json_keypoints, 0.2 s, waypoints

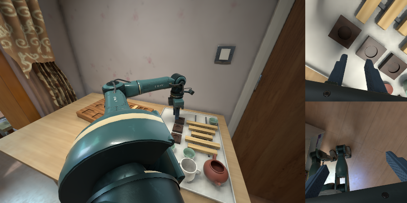R 336 -344 1115, 0 0 -100, 0 -100 0, 110. L 328 577 881, 5 -1 -100, -21 -98 0, 34. Base. Head 75 29. Camera 53 88 1269, 23 85 -48, 96 -27 0
{"right": {"points": [335.5, -344.0, 1234.9, 335.6, -279.0, 1114.9, 335.5, -409.0, 1114.9]}, "left": {"points": [321.7, 578.4, 1000.8, 322.3, 551.0, 880.9, 333.8, 603.7, 881.0]}, "base": [0.0, 0.0, 0.000], "head": [1.302, 0.500]}

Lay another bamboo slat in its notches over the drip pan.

{"right": {"points": [335.7, -344.1, 1234.8, 335.8, -279.0, 1114.8, 335.7, -409.0, 1114.8]}, "left": {"points": [408.1, 515.1, 995.4, 397.8, 490.1, 875.5, 422.1, 538.3, 875.5]}, "base": [0.5, -0.1, 0.000], "head": [1.286, 0.497]}
